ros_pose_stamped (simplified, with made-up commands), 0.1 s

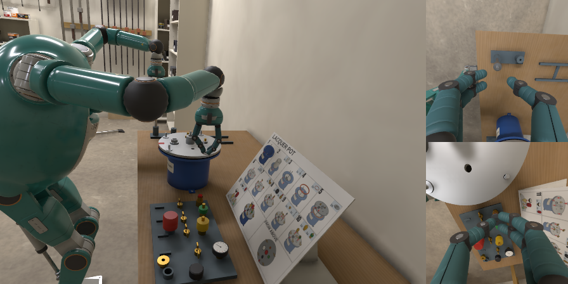R 520 -223 207, 1 0 -100, 97 -23 1, 2, tips 0 -10 146, 12 10 147, -12 8 147. L 395 423 248, 1 0 -100, 100 -1 1, 34, tips 0 26 145, 12 -25 147, -12 -25 146. Base. Camera 296 -1024 561, 27 89 -37, 96 -26 9
right_pose: {position: {x: 0.5200, y: -0.2232, z: 0.2072}, orientation: {x: 0.785, y: 0.620, z: 0.002, w: 0.002}}
right_gripper: {position: 0.0024}
right_thumb: {thumb_x: 0.0000, thumb_y: -0.0102, thumb_z: 0.1458}
right_index: {index_x: 0.0115, index_y: 0.0103, index_z: 0.1470}
right_middle: {middle_x: -0.0115, middle_y: 0.0084, middle_z: 0.1473}
left_pose: {position: {x: 0.3952, y: 0.4234, z: 0.2485}, orientation: {x: 0.712, y: 0.702, z: 0.003, w: 0.002}}
left_gripper: {position: 0.0342}
left_thumb: {thumb_x: 0.0000, thumb_y: 0.0261, thumb_z: 0.1454}
left_index: {index_x: 0.0115, index_y: -0.0252, index_z: 0.1468}
left_middle: {middle_x: -0.0115, middle_y: -0.0251, middle_z: 0.1461}
base: {forward: 0.0000, left: 0.0000, turn_left: 0.000}

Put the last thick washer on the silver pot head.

right_pose: {position: {x: 0.5427, y: -0.1845, z: 0.2196}, orientation: {x: 0.784, y: 0.620, z: 0.004, w: 0.003}}
right_gripper: {position: 0.0000}
right_thumb: {thumb_x: 0.0000, thumb_y: -0.0005, thumb_z: 0.1411}
right_index: {index_x: 0.0115, index_y: 0.0021, index_z: 0.1438}
right_middle: {middle_x: -0.0115, middle_y: -0.0006, middle_z: 0.1436}
left_gripper: {position: 0.0340}
left_thumb: {thumb_x: 0.0000, thumb_y: 0.0258, thumb_z: 0.1455}
left_index: {index_x: 0.0115, index_y: -0.0254, index_z: 0.1461}
left_middle: {middle_x: -0.0115, middle_y: -0.0254, middle_z: 0.1462}
